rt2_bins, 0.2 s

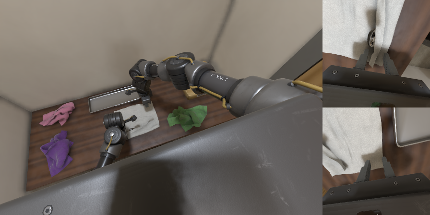R 552 -78 42, 0 -1 -100, 100 -1 0, 32. L 404 96 25, 0 0 -100, -100 1 0, 40. Base. Camera 109 -21 820, 43 -16 -89, -34 -94 0

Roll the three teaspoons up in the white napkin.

0 128 128 128 128 128 128 181 132 128 124 128 128 128 162 128 128 128
